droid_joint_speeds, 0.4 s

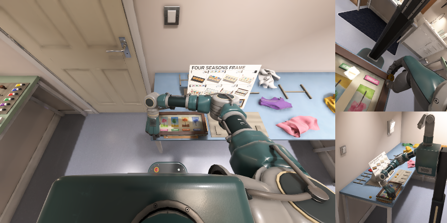R joints 57 13 -94 85 94 -86 -106, 325 63 832, 0 0 -100, -100 4 0, 18, tips 14 31 124, 23 63 125, 7 67 126, -10 41 65, -21 39 59. Torso joints 793. Base. Head 0 62. Camera 118 -1 1495, 47 0 -88, 0 -100 0

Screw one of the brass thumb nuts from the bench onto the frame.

[-0.27, 0.53, 0.24, 0.53, -0.31, 0.91, 1.48, 1.00, 0.006, 0.046, -0.017, -0.002, -0.023, -0.007, -0.001, -0.027, -0.011, 0.000, -0.001, -0.011, 0.001, 0.001, -0.010, -0.001, 0.000, 0.000, 0.000, 0.00, 0.00]
